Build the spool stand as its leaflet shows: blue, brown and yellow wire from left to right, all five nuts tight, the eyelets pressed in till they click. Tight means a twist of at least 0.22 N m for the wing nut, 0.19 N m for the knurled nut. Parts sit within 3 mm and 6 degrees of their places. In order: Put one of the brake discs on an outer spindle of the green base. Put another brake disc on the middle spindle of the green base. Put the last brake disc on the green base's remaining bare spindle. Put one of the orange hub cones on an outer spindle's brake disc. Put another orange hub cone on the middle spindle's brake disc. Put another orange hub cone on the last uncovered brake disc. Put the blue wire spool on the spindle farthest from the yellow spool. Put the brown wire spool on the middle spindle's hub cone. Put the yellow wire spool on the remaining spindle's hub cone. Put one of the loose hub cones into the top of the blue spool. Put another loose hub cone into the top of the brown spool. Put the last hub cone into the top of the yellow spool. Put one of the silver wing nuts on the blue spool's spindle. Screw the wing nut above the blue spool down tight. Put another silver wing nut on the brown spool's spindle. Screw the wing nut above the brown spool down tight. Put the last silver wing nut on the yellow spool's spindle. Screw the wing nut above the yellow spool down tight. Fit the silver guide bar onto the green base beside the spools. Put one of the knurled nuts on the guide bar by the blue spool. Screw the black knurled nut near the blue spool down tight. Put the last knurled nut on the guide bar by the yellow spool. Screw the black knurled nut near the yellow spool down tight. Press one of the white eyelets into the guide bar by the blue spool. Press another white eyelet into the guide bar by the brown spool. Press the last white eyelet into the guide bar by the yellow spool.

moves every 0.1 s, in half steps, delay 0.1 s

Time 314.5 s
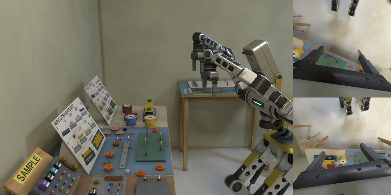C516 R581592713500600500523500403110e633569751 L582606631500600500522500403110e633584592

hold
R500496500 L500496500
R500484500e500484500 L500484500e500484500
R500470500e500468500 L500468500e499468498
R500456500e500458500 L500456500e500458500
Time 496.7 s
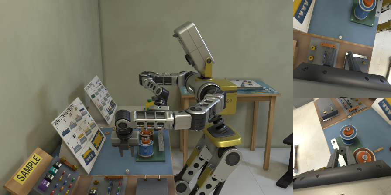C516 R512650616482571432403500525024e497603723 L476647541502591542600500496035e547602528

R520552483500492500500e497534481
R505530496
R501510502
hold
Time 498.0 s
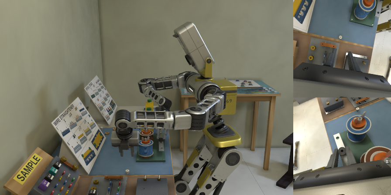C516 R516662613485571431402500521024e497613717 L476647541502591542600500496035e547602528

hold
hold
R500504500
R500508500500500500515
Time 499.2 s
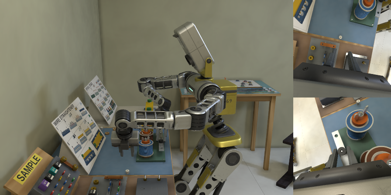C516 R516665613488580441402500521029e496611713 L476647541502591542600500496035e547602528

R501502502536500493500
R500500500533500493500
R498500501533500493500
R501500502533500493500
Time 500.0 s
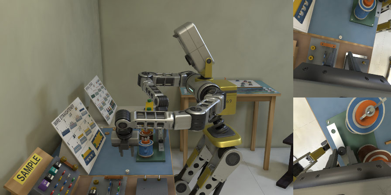C516 R516665614498599488402500521029e496597689 L476647541502591542600500496035e547602528

R502500499520500496500
R500500500
hold
hold
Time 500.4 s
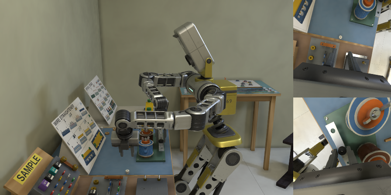C516 R517665614500600500402500520029e498596682 L476647541502591542600500496035e547602528

R506502508
R513504515
R513504518
R514504517
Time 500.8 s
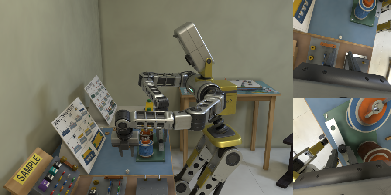C516 R518666616500600500402500521029e498596683 L476647541502591542600500496035e547602528

R517502512
R522502505
R526502499
R529502494499498498500
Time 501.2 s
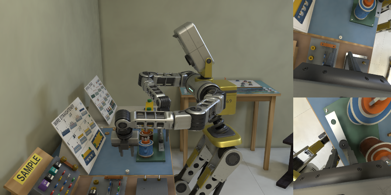C516 R520666618499600500402499521029e497595685 L476647541502591542600500496035e547602528

R524500488
R517500486
R512500483
R506500476
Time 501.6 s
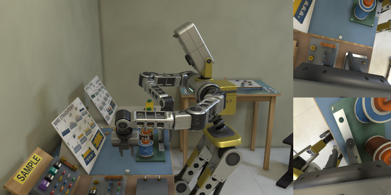C516 R525666617500600500402500521029e498595682 L476647541502591542600500496035e547602528

R497500466
R489500459
R485500466
R484500477
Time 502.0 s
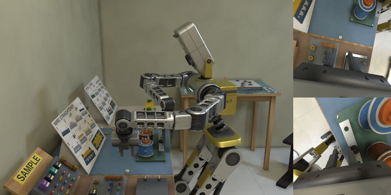C516 R525666610501600500402500520028e500596677 L477647541502591542600500496035e547602528

R480500488
R476500494
R474500501
R474500506
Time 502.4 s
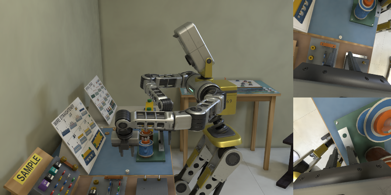C516 R522666607501600500402501520028e500597675 L477647541502591542600500496035e547602528

R476500509
R479500515
R485500520
R493500526
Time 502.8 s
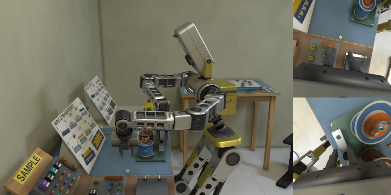C516 R518666609500600499402500520029e500597677 L476647541502591542600500496035e547602528

R504500533
R511500541
R514500535
R516500523
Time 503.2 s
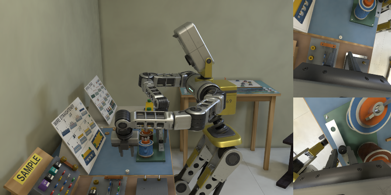C516 R518666616500600499402500520029e498596683 L476647541502591542600500496035e547602528

R520500512
R522500505
R524500498
R528500493
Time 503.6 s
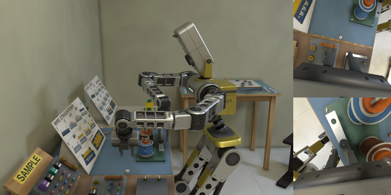C516 R521666619499600500402499521029e497596685 L476647542502591542600500496035e547602528

R524500488
R517500486
R512500483
R506500476
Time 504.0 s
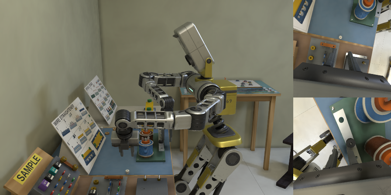C516 R525666617500600500402500521029e498596682 L477647541502591542600500496035e547602528

R496500467
R489500459
R485500466
R484500477
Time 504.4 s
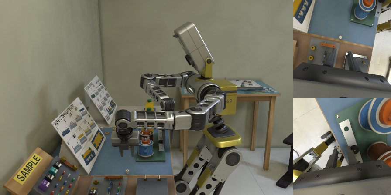C516 R525666610501600500402500520028e500597677 L477647541502591542600500496035e547602528

R480500488
R476500494
R474500501
R474500506
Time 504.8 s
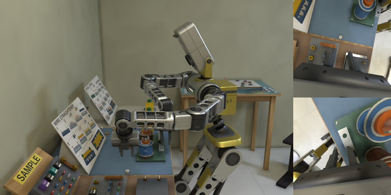C516 R523666607501600500402501520028e500597675 L477647541502591542600500496035e547602528

R476500509
R479500515
R485500520
R493500526
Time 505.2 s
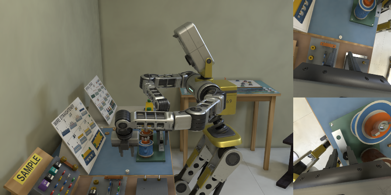C516 R518667609500600499402500520029e500598677 L476647541502591542600500496035e547602528

R507500536
R512500542
R501500533e494492524
R487500513e497490513
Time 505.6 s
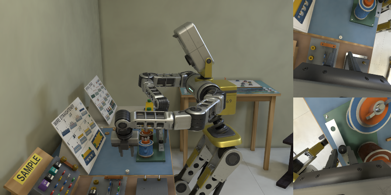C516 R517667616500600499402500520029e498597683 L476647541502591542600500496035e547602528

R482500484e504498486
R486500462
R497500466
R513500487
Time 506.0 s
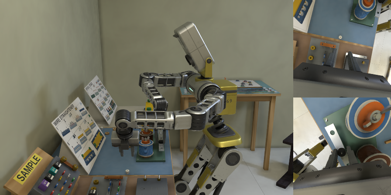C516 R516667612501600500402501520029e498596681 L477647541502591542600500496035e547602528

R517500517
R512500537
R501500533
R489500515
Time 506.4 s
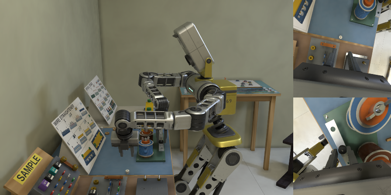C516 R517667616500600500402500520029e498596683 L476647541502591542600500496035e547602528

R482500484
R486500462
R497500466
R513500487
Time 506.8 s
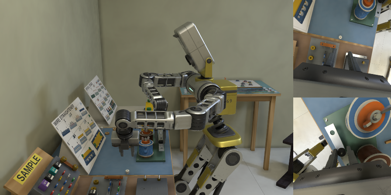C516 R516667612501600500402501520029e498596681 L477647541502591542600500496035e547602528

R518500516
R514500535500502500500
R506500523502516499500
R496500498500528500471
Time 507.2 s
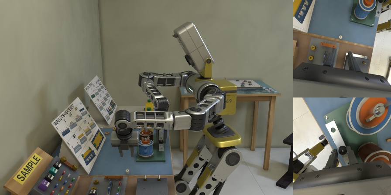C516 R517667615500600500402500522029e498596682 L476647541502591542600500496035e547602528

R492500491500520500500
hold
R496500493
hold
hold
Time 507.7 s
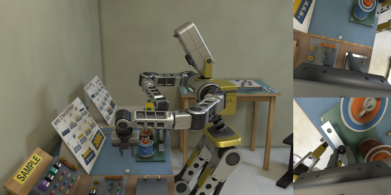C516 R517667615500600501406500533024e498596682 L477647542502591542600500496035e547602528

R496502493497544500500
R496502493497586500500
R496502493498604501500
R500500500500484500500
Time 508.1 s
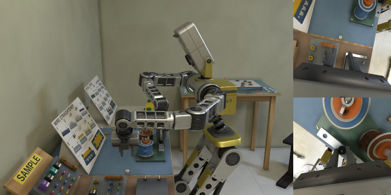C516 R517667614500600500425500567024e498596682 L477647541502591542600500496035e547602528

hold
hold
hold
hold
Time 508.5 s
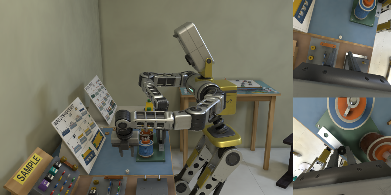C516 R517667614500600500416500554023e498596682 L476647541502591542600500496035e547602528

R501500502500536500500
R501500502500572500500
R501500502500590500500
R501500502500592500500
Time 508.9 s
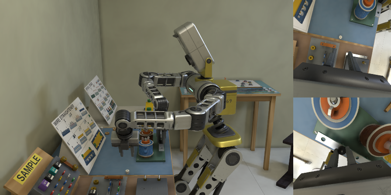C516 R517667614500600500437500578023e498595682 L476647541502591542600500496035e547602528

R500500500500594500500
R497500500500594500500
R496500501500592500500
R497500503502584499514
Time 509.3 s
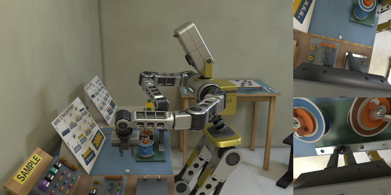C516 R517667614500600500491501600024e498594682 L477647541502591542600500496035e547602528

R498500504502556499510
R498500501500522500500
hold
hold
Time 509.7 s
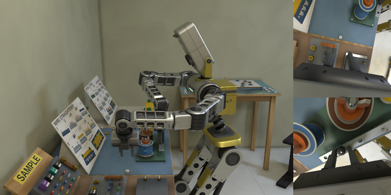C516 R517667614500600500531500595034e498594682 L476647541502591542600500496035e547602528

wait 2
R500470503500494500500
R493442511500488500500
R479430531500478500500
R464434554500468500503
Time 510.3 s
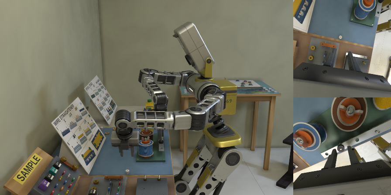C516 R516659616500600500525500597034e498591684 L477647541502591542600500496035e547602528

R451446572500464500500
R443460581500464500500
R441474586502462499500
R440484587502462499500
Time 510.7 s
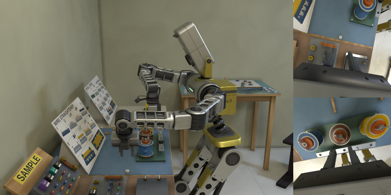C516 R506649629500600499502501600037e497586701 L476647541502591542600500496035e547602528

R440494587501464502500
R438498588501464502503e514504585
R438504588500464500500
R438508588500464500500
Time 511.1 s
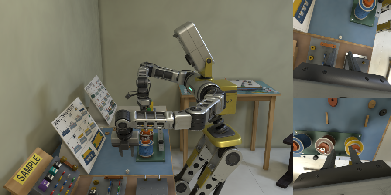C516 R492646651500600500472500596040e498587720 L476647541502591542600500496035e547602528

R441514588501462502500
R440518587501462502500
R440524587500464500500
R441530586500464500503
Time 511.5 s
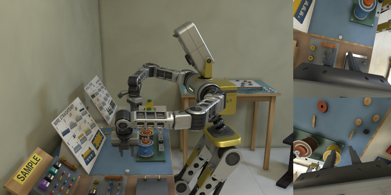C516 R480649667500600500449500586040e503591736 L477647541502591542600500496035e547602528

R443538581501462502500
R446548576501462502500
R453562568500464500500
R459570557500466500500
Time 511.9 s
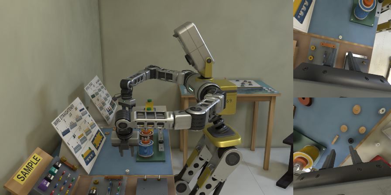C516 R466659687500600500426500567043e508597745 L476647541502591542600500496035e547602528

R475566536501474502500e502522506
R490554516501482502500e497516500
R498530504e499510498
R500510500e500504500
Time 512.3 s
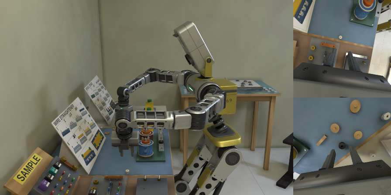C516 R462672694500600500415500553043e508602747 L477647541502591542600500496035e547601528

hold
hold
R500518497
R500534497
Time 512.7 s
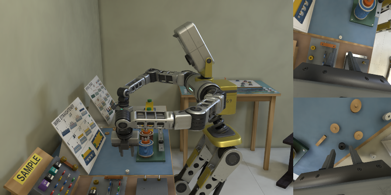C516 R462673694500600500415500553043e508602747 L476647541502591542600500496035e547602528

R502538499
R500532500
R500518500
R500506500
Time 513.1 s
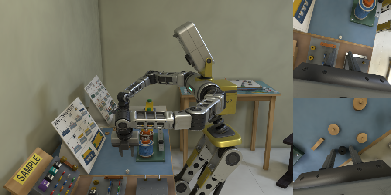C516 R462680694500600500415500553043e508606746 L476647541502591542600500496035e547602528

hold
R500500500500500500472
hold
hold
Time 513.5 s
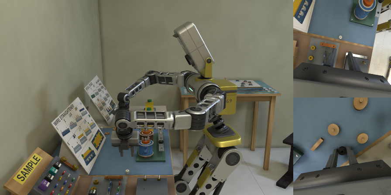C516 R462680694500600500415500553024e508606746 L476647541502591542600500496035e547602528

hold
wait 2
R500472497500496500500
R505444493500492500500
R518424485500486500500
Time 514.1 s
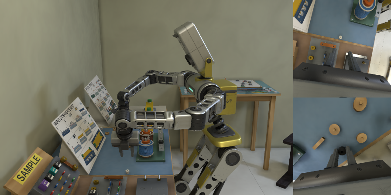C516 R462676693500600500414500551024e508605746 L476647541502591542600500496035e547602528

R532420473500482500500
R546424462500478500500
R557434453502478499500
R562442446500478497500e493468485
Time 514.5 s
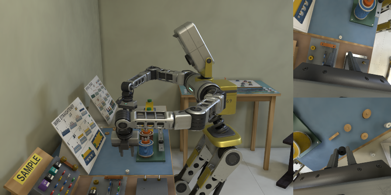C516 R470660687499600500408499539024e509599747 L476647541502591542600500496035e547602528

R566450442499478498500e491468479
R569460439500480500500
R571466438500480500500
R572472437499478498500
